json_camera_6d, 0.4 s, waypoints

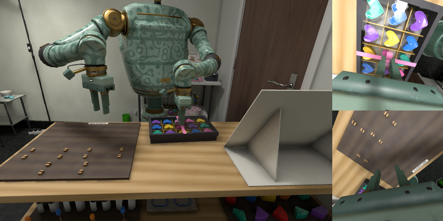R -231 -6 614, -2 93 37, -84 -22 50, 41. L 64 46 737, -3 93 37, -12 -37 92, 13. Base. Camera 366, 2 -93 -37
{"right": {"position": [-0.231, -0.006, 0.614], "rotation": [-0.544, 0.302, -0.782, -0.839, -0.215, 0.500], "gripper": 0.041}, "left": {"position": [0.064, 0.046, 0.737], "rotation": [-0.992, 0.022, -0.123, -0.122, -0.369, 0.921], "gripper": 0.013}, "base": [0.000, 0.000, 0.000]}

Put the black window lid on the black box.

{"right": {"position": [-0.231, -0.006, 0.614], "rotation": [-0.544, 0.302, -0.783, -0.839, -0.213, 0.501], "gripper": 0.041}, "left": {"position": [0.064, 0.051, 0.738], "rotation": [-0.992, 0.022, -0.123, -0.122, -0.368, 0.922], "gripper": 0.000}, "base": [0.000, 0.000, 0.000]}
